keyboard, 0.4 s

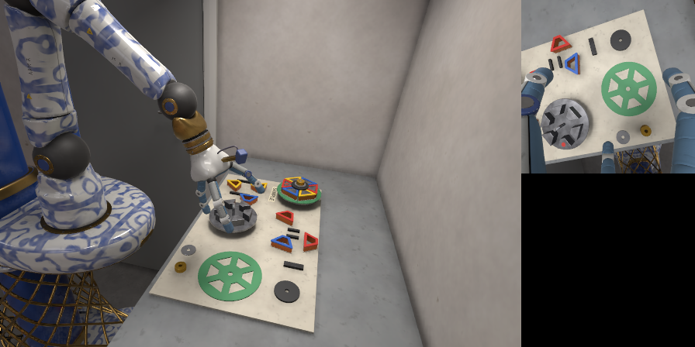R -36 386 555, 45 89 -9, -77 34 -55, 142, tips 0 -80 147, 69 40 147, -69 40 147. Base. Camera 561, 4 47 88, 100 -8 0

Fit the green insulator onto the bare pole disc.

> d2 f27 s14 k1 q5 j7 x30 thumb 0 12 0 index -13 -7 0 middle 13 -7 0
